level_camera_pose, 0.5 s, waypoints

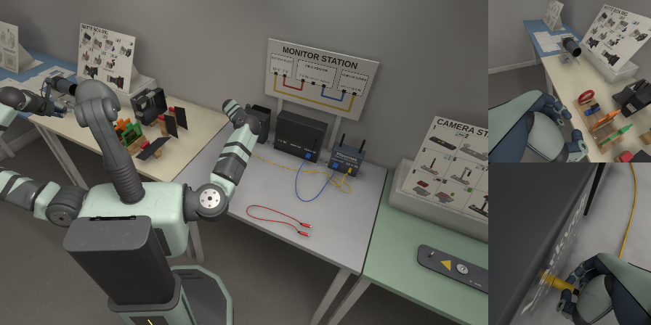R 5 916 1095, -22 70 68, 64 63 -44, 1, tips 12 29 90, 15 47 92, 6 38 53, -9 36 47. L -654 641 898, 58 67 46, 79 -33 -51, 11, tips 15 -23 91, 15 -56 92, 5 -37 62, -8 -33 56. Base. Camera 955, 0 71 70, 100 -1 0
R501729524478570568564563456001t500500500i500500500m500500500r500500500 L337660475558567546579467449011t500500500i500500500m500500500r500500500 B500500500

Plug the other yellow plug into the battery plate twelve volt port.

R503729526478570568564563456000t505520488i505480485 Lm500501500
